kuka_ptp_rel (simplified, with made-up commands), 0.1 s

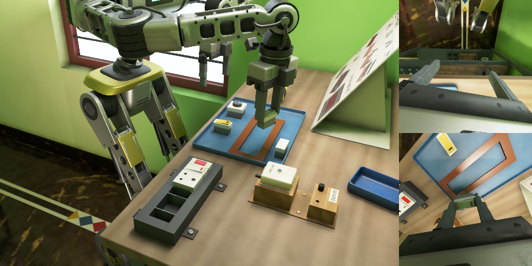R joints 89 21 -78 61 83 -99 50, 569 -147 110, 1 0 -100, 19 98 0, 44. L joints 106 26 -107 131 -85 74 -78, 280 59 56, 0 0 -100, 0 100 0, 110. Torso joints 371. Camera 870 -801 470, -51 69 -51, 79 61 2

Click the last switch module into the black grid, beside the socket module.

R: PTP_REL {A1 0.32, A2 2.32, A3 -0.72, A4 1.19, A5 0.91, A6 0.24, A7 2.93}
R: GRIP(33.8)
